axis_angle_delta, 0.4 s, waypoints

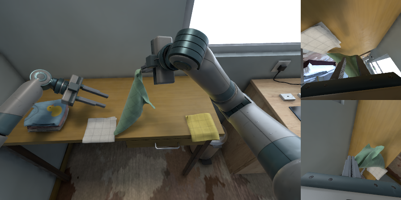R 587 -6 1146, 65 36 -67, -70 -5 -71, 2. L 602 194 956, -2 -85 -52, 95 -18 25, 40. Base. Head -3 49. Camera 134 -2 1488, 66 -3 -75, -5 -100 0

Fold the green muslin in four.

right position: 1.6 -0.9 -1.4; rotation: -0.80 0.43 0.41 4.0; gripper: 0.5
left position: 0.5 0.2 0.3; rotation: 0.43 -0.68 -0.59 12.8; gripper: 3.7
